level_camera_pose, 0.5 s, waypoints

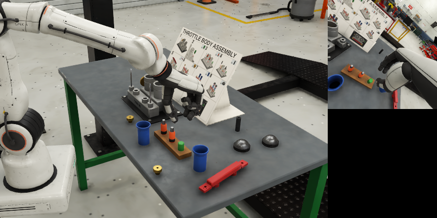R 55 612 1084, 2 100 1, 86 -3 50, 29, tips 22 42 175, 33 93 178, 9 93 177, -14 57 92, -30 55 84. Base. Camera 764, 0 48 88, 100 0 0
R514653521502600501586497550029t500500500i500500500m500500500r500500500l500500500 B500500500

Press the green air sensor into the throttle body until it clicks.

R514671521503600501586496551038t499494501i501504500m500503502r500500501l500500502
